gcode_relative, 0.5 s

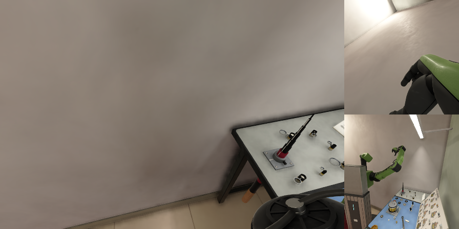R 307 -348 616, 65 43 -63, 31 61 73, 36, tips 15 12 125, 15 81 125, 6 44 74, -10 40 66. Base. Head -27 44. Camera 123 -64 518, 64 -32 -70, -46 -89 -2

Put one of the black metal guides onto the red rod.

G91 G1 X1.4 Y16.1 Z7.3 A-0.5 B-0.1 C0.1 S36.2
M100 (base) -13.6 2.0 -16.4
